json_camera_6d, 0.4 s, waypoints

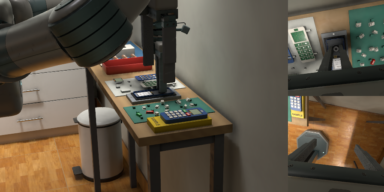R 31 -61 1056, 3 94 34, 30 31 -90, 128. L 60 -29 1626, 3 94 33, 28 31 -91, 21. Camera 555, -3 -94 -34
{"right": {"position": [0.031, -0.061, 1.056], "rotation": [0.954, -0.128, 0.272, 0.299, 0.315, -0.901], "gripper": 0.128}, "left": {"position": [0.060, -0.029, 1.626], "rotation": [0.961, -0.123, 0.250, 0.276, 0.313, -0.909], "gripper": 0.021}}

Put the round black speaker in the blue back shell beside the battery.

{"right": {"position": [0.031, -0.061, 1.057], "rotation": [0.955, -0.127, 0.269, 0.296, 0.316, -0.901], "gripper": 0.128}, "left": {"position": [0.060, -0.027, 1.627], "rotation": [0.961, -0.125, 0.248, 0.276, 0.312, -0.909], "gripper": 0.018}}
